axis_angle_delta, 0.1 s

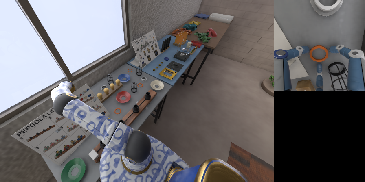R 671 -16 829, 1 0 -100, 73 -68 1, 61, tips 0 -39 140, 33 19 140, -33 19 140. Base. Camera -12 90 1601, 41 -51 -76, -78 -62 0

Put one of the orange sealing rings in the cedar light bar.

position: 0.0 0.0 -0.4; gripper: 6.1; thumb: 0.0 0.0 0.0; index: 0.0 0.1 0.0; middle: 0.0 0.0 0.0
